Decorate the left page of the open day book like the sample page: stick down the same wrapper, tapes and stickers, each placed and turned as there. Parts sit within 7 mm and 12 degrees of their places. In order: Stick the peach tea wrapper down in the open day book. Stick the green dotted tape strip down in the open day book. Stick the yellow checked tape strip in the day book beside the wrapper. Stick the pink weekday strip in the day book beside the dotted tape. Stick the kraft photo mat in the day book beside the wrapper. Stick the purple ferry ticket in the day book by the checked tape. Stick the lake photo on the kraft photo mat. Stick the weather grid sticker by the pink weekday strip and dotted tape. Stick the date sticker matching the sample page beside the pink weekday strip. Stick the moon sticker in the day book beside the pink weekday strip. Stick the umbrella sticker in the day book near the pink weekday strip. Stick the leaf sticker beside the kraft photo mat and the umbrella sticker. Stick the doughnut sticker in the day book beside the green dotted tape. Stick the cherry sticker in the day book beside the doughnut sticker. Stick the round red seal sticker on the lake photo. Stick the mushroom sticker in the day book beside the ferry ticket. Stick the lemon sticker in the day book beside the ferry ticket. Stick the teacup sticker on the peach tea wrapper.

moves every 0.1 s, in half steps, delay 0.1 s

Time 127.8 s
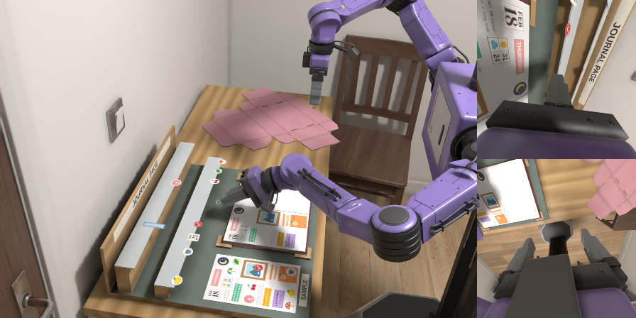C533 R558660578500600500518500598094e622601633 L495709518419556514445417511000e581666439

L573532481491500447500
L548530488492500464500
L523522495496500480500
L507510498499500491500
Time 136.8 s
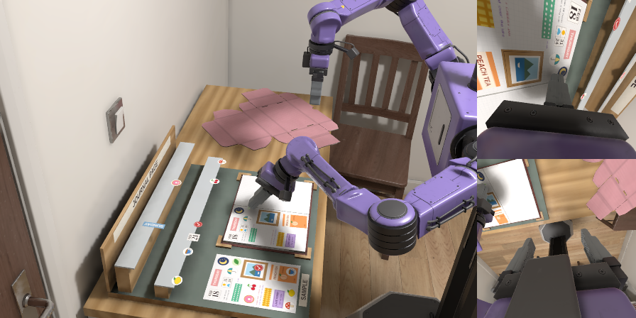C533 R558660578500600500518500598094e622601633 L513716522444582509419443516000e579664441

L501518498497500482500
L503516499494498467510
L505510497491498455507
L506506500490500451500
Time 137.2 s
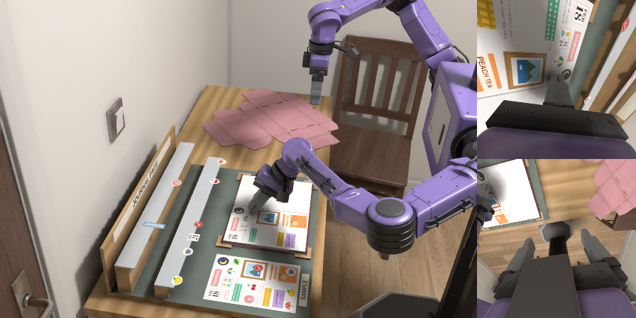C533 R558660578500600500518500598094e622601633 L513719522451587508414451516010e578664443

L506504500491500449500
L504504499492500451506
L504508499492500453500
L503508499492500460500
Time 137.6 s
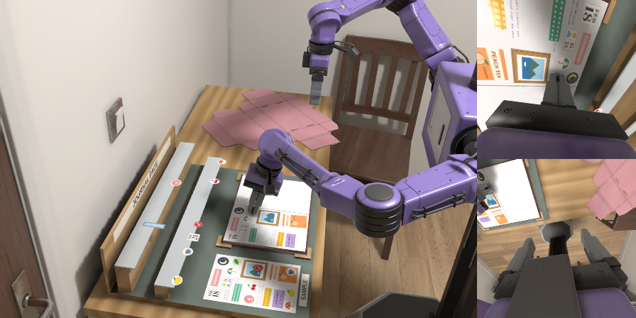C533 R558660578500600500518500598094e622601633 L514720522480598503404480518010e573661452

L502508501494500467500
L502506501495500475500
L502510501498500485500
hold
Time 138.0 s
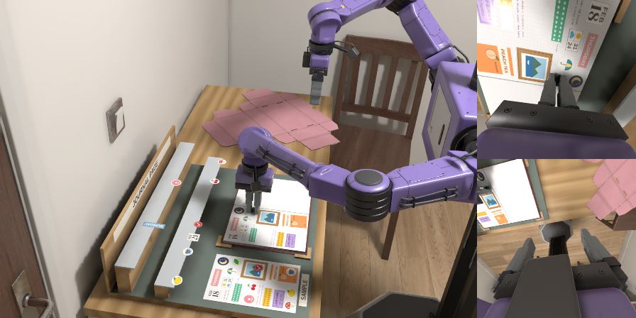C533 R558660578500600500518500598094e622601633 L515721522503600499402503518011e570659461

hold
L498504499
L498500499
L498496499
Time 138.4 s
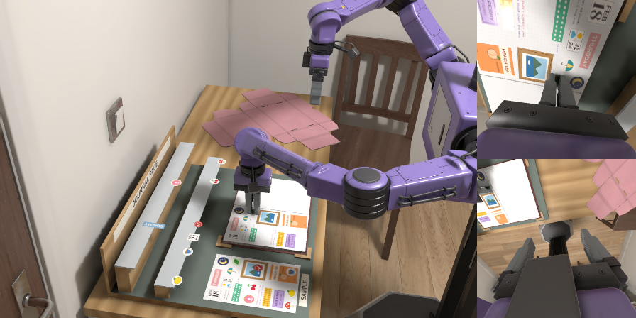C533 R558660578500600500518500598094e622601633 L515722522506600499402506518010e569659462

L498494499
L503492499498500499506
L511494497499500497500
L520496496
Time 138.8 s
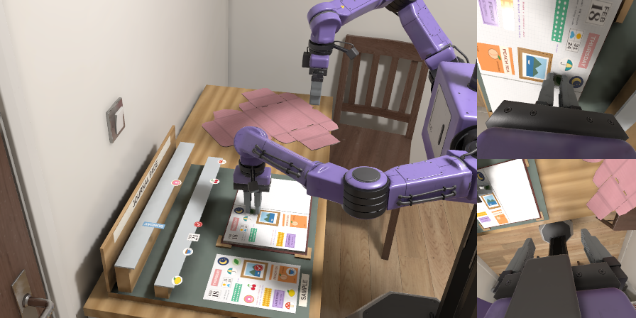C533 R558660578500600500518500598094e622601633 L515721522506600498402506518016e569659462

L518500495
L511504497501500498500
L503508499
L500510500
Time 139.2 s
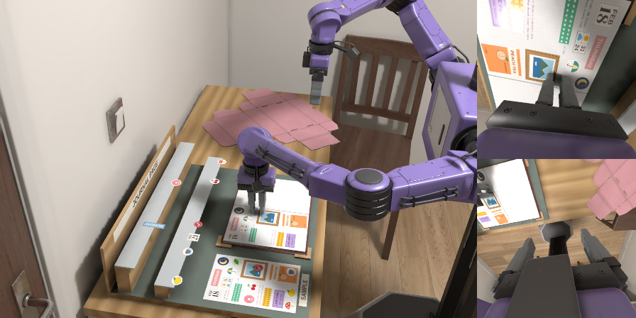C533 R558660578500600500518500598094e622601633 L518721521507600498402507518016e570659460

L500508500
hold
L500494500
L500484500
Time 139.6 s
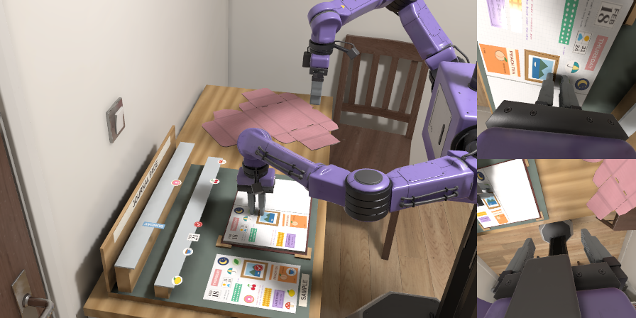C533 R558660578500600500518500598094e622601633 L517722521507600498402507518016e570659460

L500484500
hold
L502496501
hold
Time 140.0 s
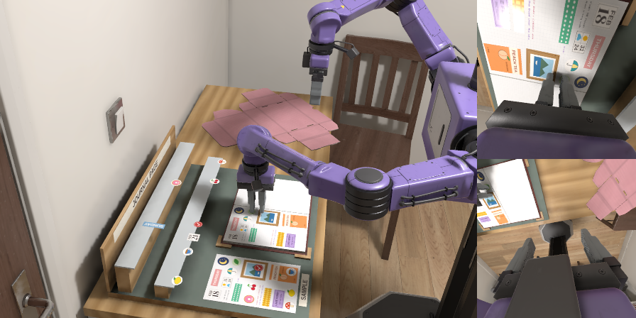C533 R558660578500600500518500598094e622601633 L517719521507600498402507518016e570658460

hold
L493474502502500513503
L484448503504500528500
L465426506508500547500
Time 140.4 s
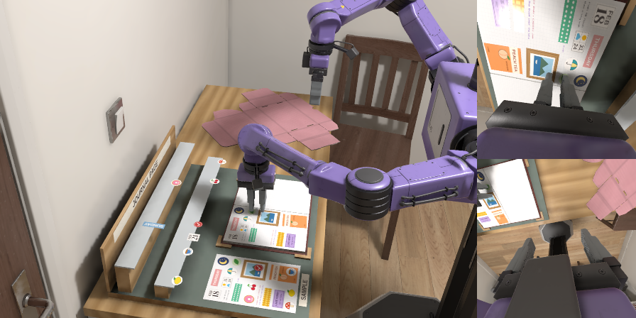C533 R558661578500600500518500598094e622601633 L517717522503600499402504518019e570658459

L446426506511500558500
L426436508513500565500e516506463
L412448512512500569500
L405464514512500569500
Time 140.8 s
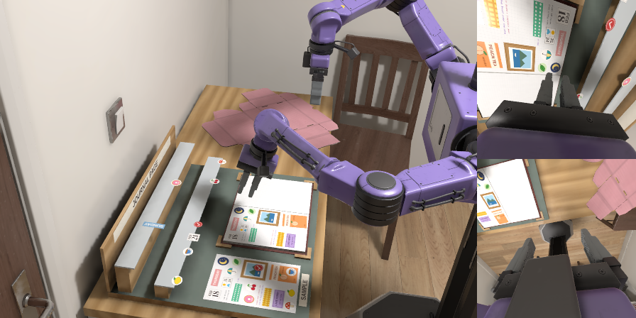C533 R559660578500600500518500598094e622601633 L507705523469595505407468517019e572655452

L401472515512500569500
L401484515512500569500
L397492514514500569500
L397502514514502569500
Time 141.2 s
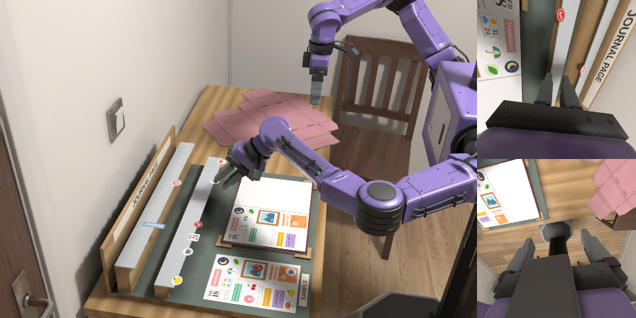C533 R558660578500600500518500598094e622601633 L489700525433573511428432513019e574659450

L399510515513502567500
L414518515509502553500
L429524513506500535500
L444522512503500518500
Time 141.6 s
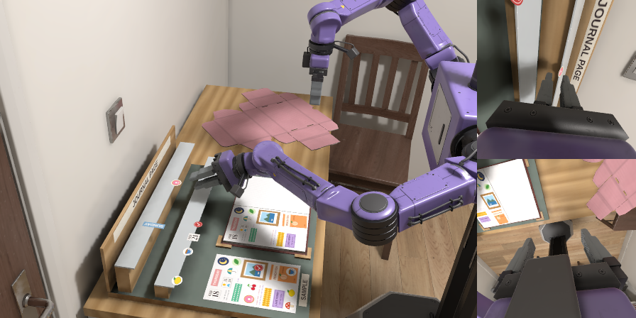C533 R558660578500600500518500598094e622601633 L472701528411543516458410508019e574669453

L453518508
L465508506
L474500502
hold
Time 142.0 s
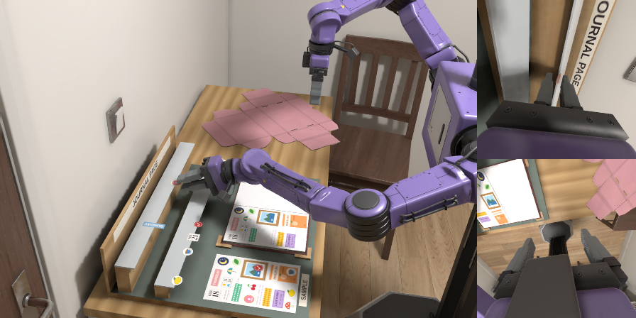C533 R558660578500600500518500598094e622601633 L464704530409538517462408507019e572672460

hold
L500500500
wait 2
L500500500500500500481
hold
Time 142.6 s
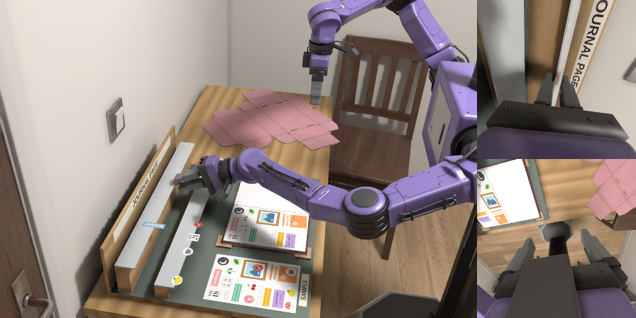C533 R558660578500600500518500598094e622601633 L463704530409538516462408507019e572672462

hold
hold
L500500500
L502488501
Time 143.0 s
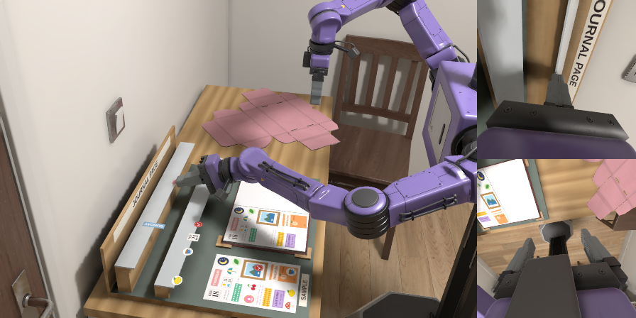C533 R559660578500600500518500598094e622601633 L463703530409538516463407507000e572672462

L517478493
L539472481499500497500
L569476461499500491500
L591486444496500480500
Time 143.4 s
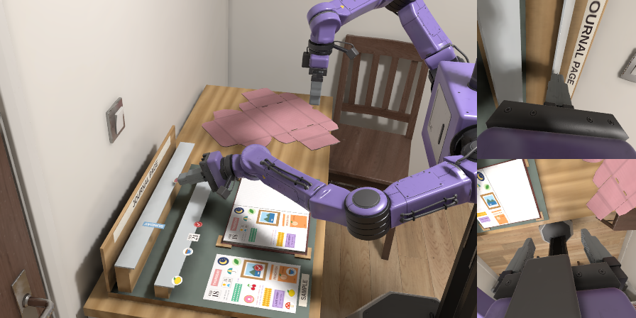C533 R558661578500600500518500598094e622601633 L465700529409538516462408508000e572670458

L605500432494500471500
L610512430494500467500
L611518428494500465500
L611524428494500465500
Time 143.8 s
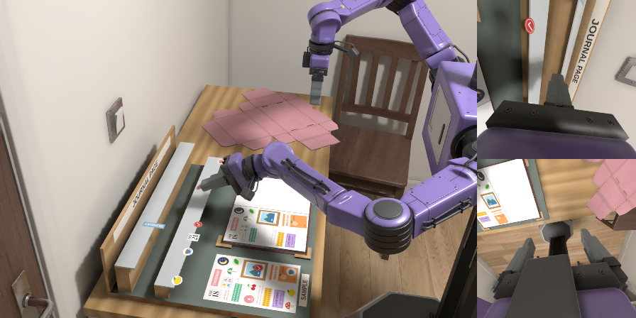C533 R558660578500600500518500598094e622601633 L483699518415551515450414510000e579665442

L609528427492500464500
L609536427492500464500
L607542426492500464500
L604552428494498465500
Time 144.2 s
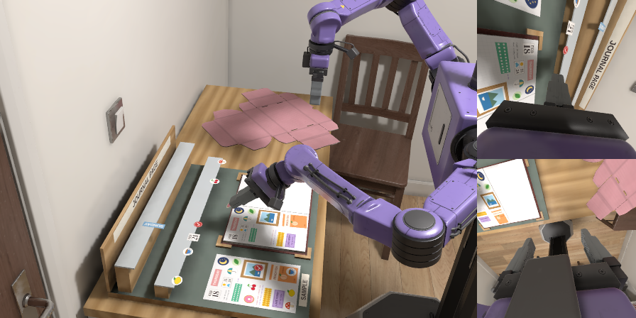C533 R558660578500600500518500598094e622601633 L502703505428568513433427513000e589661429

L588554439495498469500
L561554458496500478500
L532540477498500487500
L513524492498500493500
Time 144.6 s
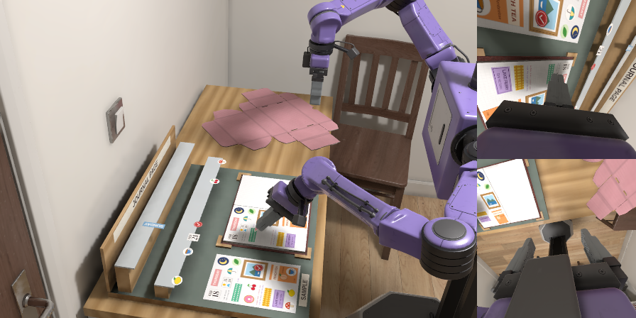C533 R558660578500600500518500598094e622601633 L518712494441580510421440515000e599659420

hold
L500502500
hold
hold
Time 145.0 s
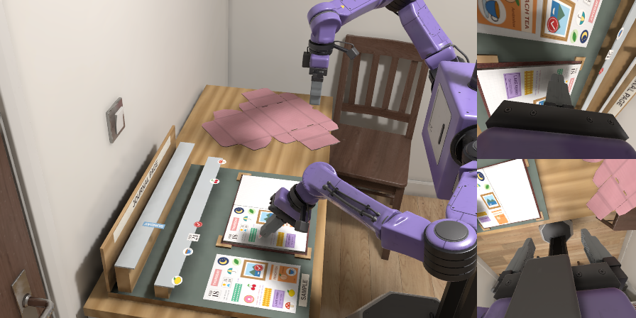C533 R558660578500600500518500598094e622601633 L520715493444582510419443515000e599659420

L500506500e503512499
L501514498499500497500e500510500
L503518499497500482500
L505516497494500467510
L509512499492500453507
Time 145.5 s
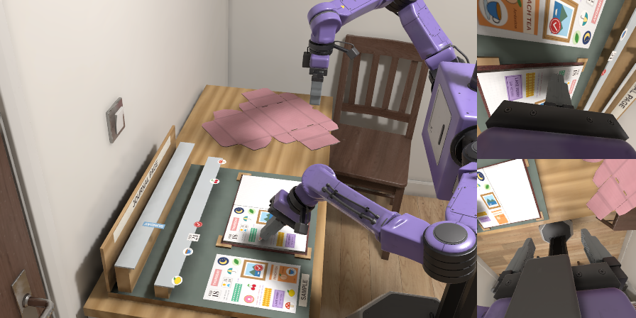C533 R558660578500600500518500598094e622601633 L520717493446584509418445515000e599660420

L509510499490500451500
L508508500491500449500
L506508500492500451506
L506510500492500453500
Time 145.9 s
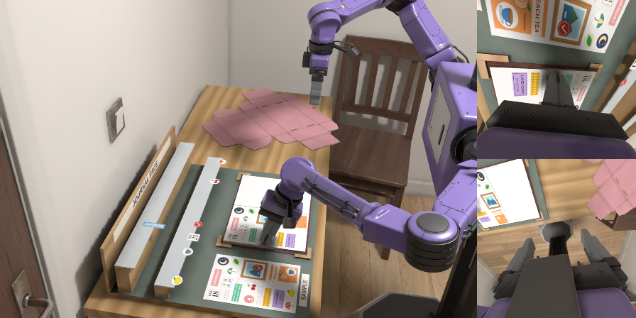C533 R558660578500600500518500598094e622601633 L521719492473596504406472518005e591659426

L504510499492498460500
L503510499494498467500
L502510501495500475500
L500512500497500484500
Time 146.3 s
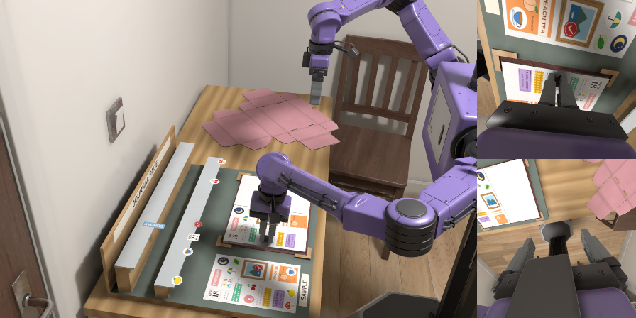C533 R558660578500600500518500598094e622601633 L522720492499600500402499518011e583657434

L500512500
hold
hold
L500500500
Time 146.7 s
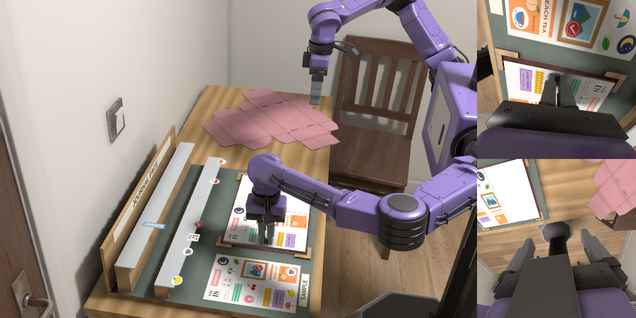C533 R558660578500600500518500598094e622601633 L522722492506600498402506518010e581657437

L498496499
L498494499
L501492498500500500506
L509492499501500498500
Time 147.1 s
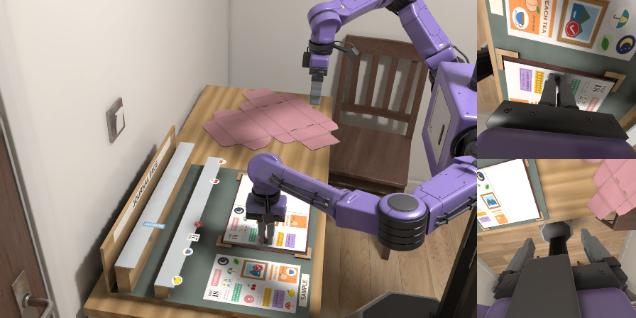C533 R558660578500600500518500598094e622601633 L522721492506600498402506518010e581657437

L517496499499500497500
L515502498499500497500
L509506499
L503510499
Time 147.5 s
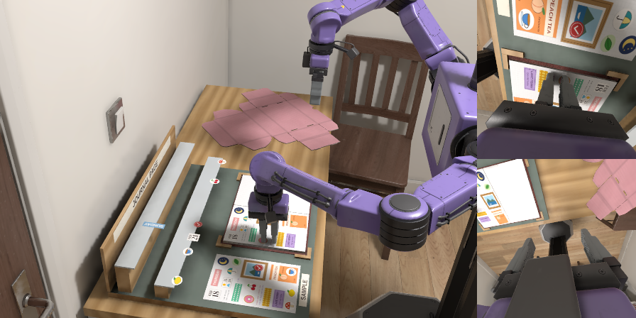C533 R558660578500600500518500598094e622601633 L524720492507600498402507518016e582657436

L500510500
L500508500
L500504500
L500494500
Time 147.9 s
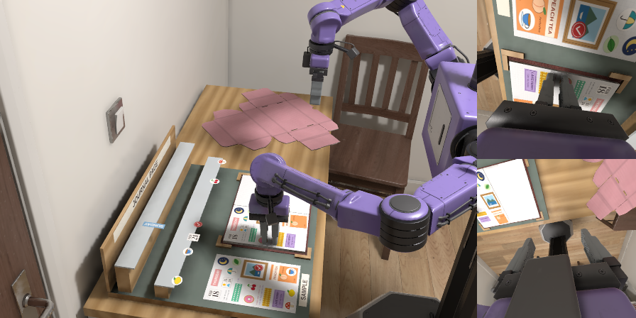C533 R558660578500600500518500598094e622601633 L525722492507600498402507518016e582657436

L500484500
L500484500
hold
hold
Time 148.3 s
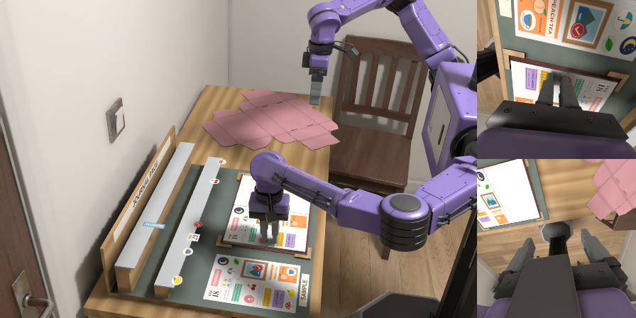C533 R558661578500600500518500598094e622601633 L525720492507600498402507518016e582656436

L500498500
hold
hold
hold
L493482521502500513503
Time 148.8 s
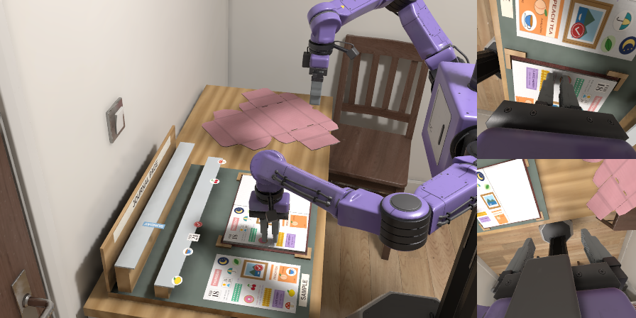C533 R558660578500600500518500598094e622601633 L525719492507600498402507518016e582656436

L484464545506500527500
L473456573508500547500
L467462592511500558500e499512502
L462474603513502567500e492520512
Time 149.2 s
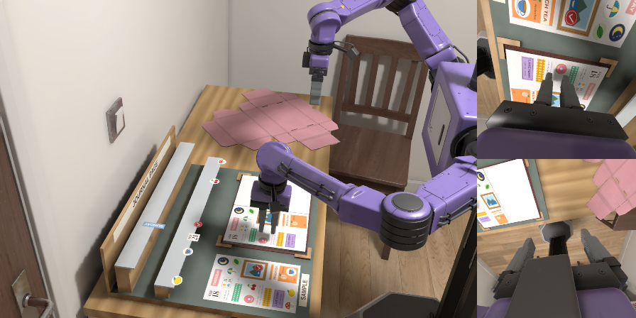C533 R558660578500600500518500598094e622601633 L522715498493600500402493518019e582656436

L458480606512502569500e488526519
L455486605514502569500
L452490607514500569500
L448496605514500569500
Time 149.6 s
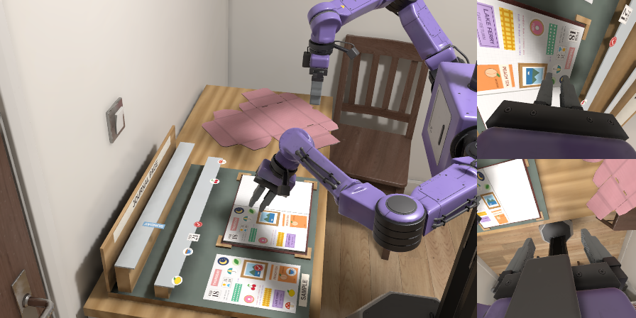C533 R558660578500600500518500598094e622601633 L515711517454588507413453516019e580659439

L444500604514500569500
L438506598514502569500
L434512590513502567500
L434518570509502553500
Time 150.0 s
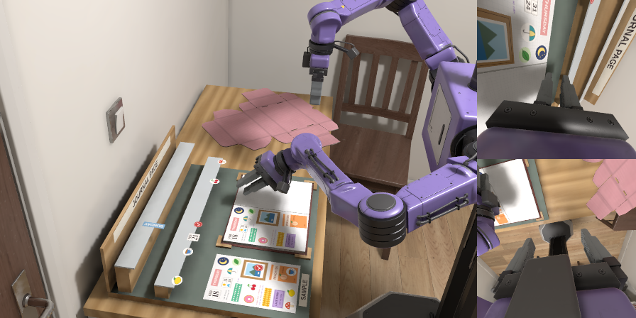C533 R558660578500600500518500598094e622601633 L505710535422561513440421511019e575666449

L440524550506502535500
L447520528503500518500
L456516514
L465506506
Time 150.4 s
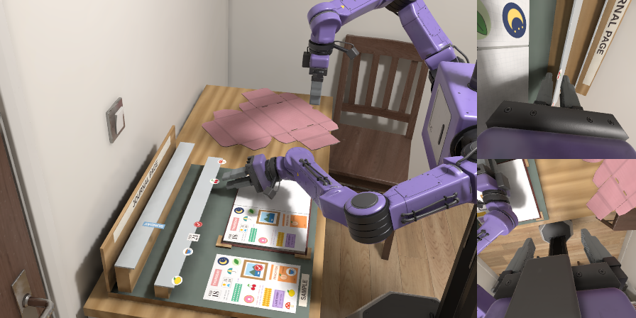C533 R558660578500600500518500598094e622601633 L494713546409539516462408507019e573674460

L474500502
L485498502
hold
hold
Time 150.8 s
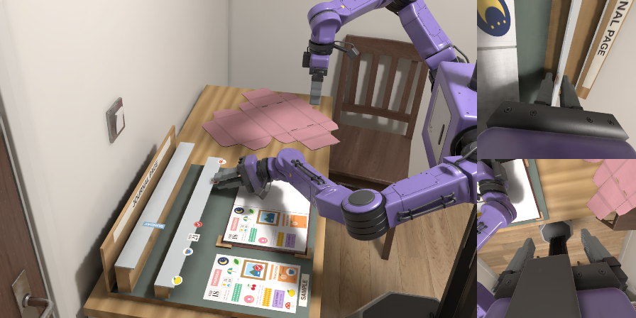C533 R558660578500600500518500598094e622601633 L488714547409538516463408507019e572674463

hold
L501500498500500500481
hold
hold
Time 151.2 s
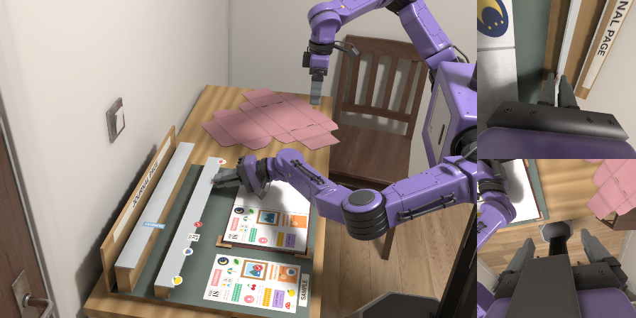C533 R558660578500600500518500598094e622601633 L488715546409539516462408507002e572674463

hold
L500504500
L500494500
L505482497
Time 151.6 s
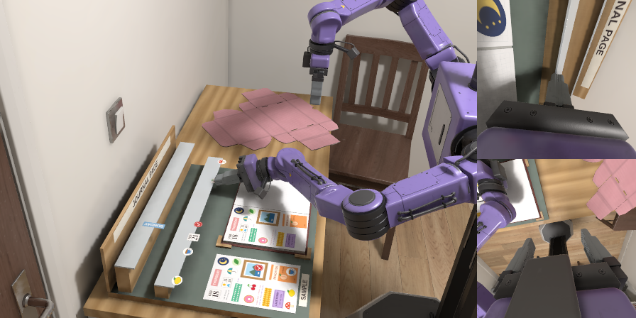C533 R558660578500600500518500598094e622601633 L488713547409537516463407507000e572674463

L522474482499500496500
L541470463499500491500
L560476435496500480500
L569486415495500469500
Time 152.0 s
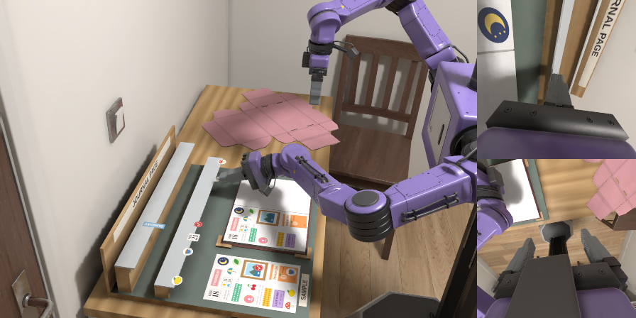C533 R558660578500600500518500598094e622601633 L493709543410541516460409508000e572672458

L573496401493500462500
L574504397492500460500
L574510397492500460500
L573514395492500458500
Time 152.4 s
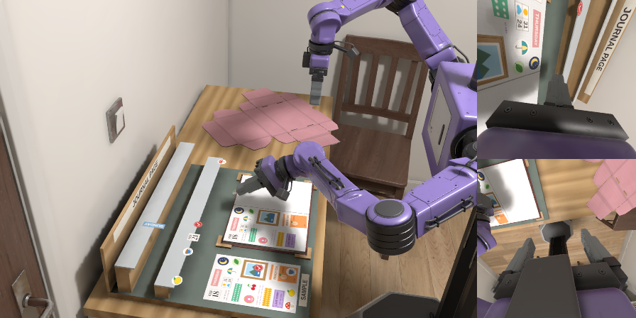C533 R558660578500600500518500598094e622601633 L506708525421560514441420512000e579665442

L571520394492500458500
L568526397492498458500
L554532421493498469500
L536530446496500478500
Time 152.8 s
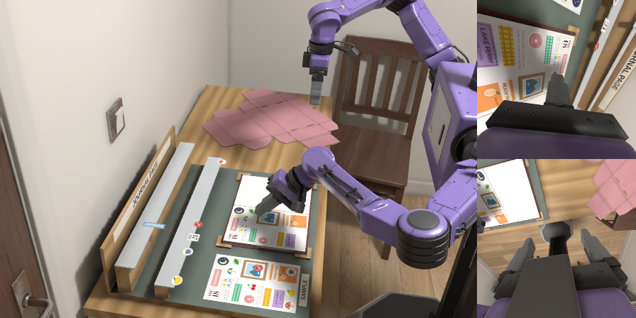C533 R558660578500600500518500598094e622601633 L518712507438578511423437514000e589660428

L517522474
hold
hold
L502500501
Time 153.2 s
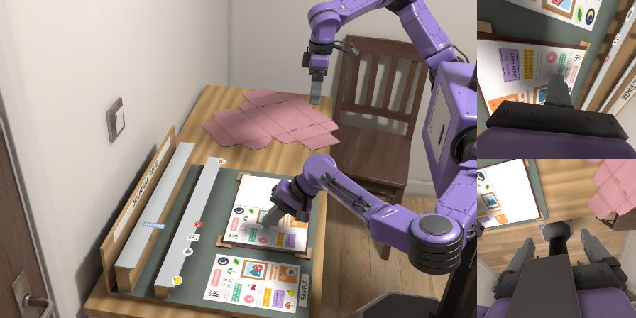C533 R558660578500600500518500598094e622601633 L521715502444582510419443515000e594659424

hold
L502502501
L500508500
L500516500499500497500
L503518499497498482500
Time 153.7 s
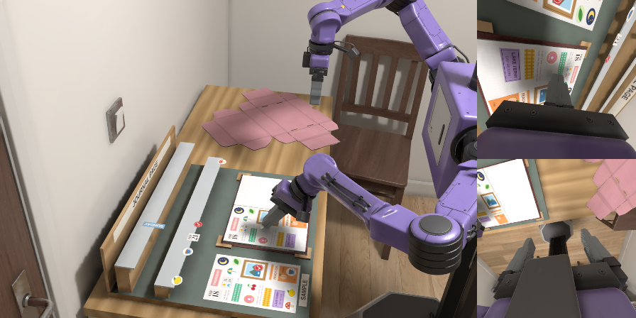C533 R558660578500600500518500598094e622601633 L522716502444582510419443515000e594659424

L507516498494498467510
L507510498491500455507
L511510499490500451508e461496538
L508508500491500449500
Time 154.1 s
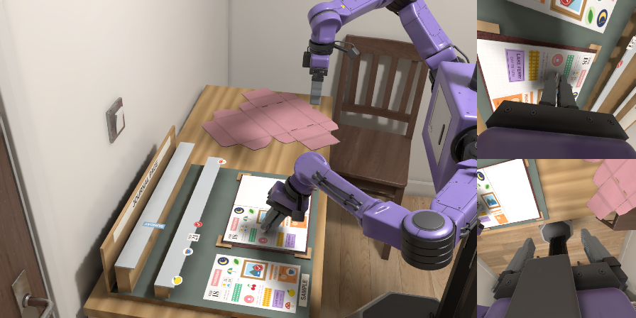C533 R558660578500600500518500598094e622601633 L522719502458590507411457516005e590659427

L508508500491500449504
L506508500492500453500
L504506499492500460500
L504510499494500467500
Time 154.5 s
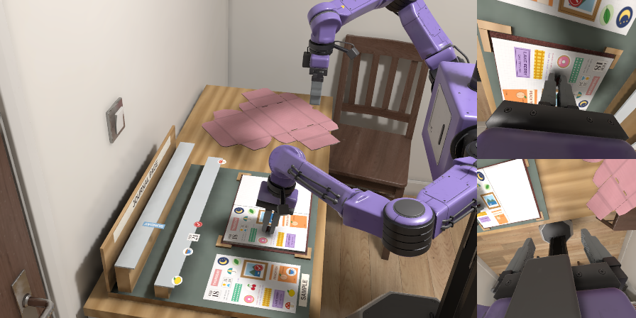C533 R558660578500600500518500598094e622601633 L524720502488599502402487518010e583658435

L503512499495500475500
L500512500497500484500
L498512499
hold
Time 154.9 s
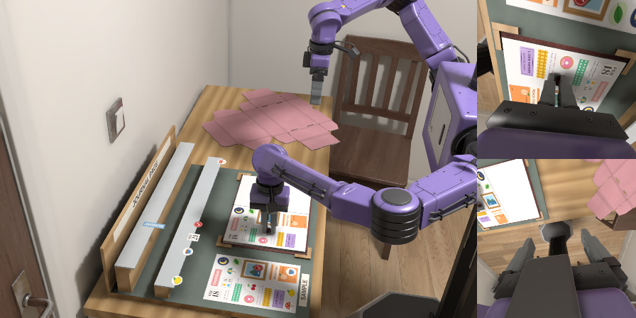C533 R559660578500600500518500598094e622601633 L524721502505600499402505518010e578657441

hold
L500500500
L500496500
L500494500
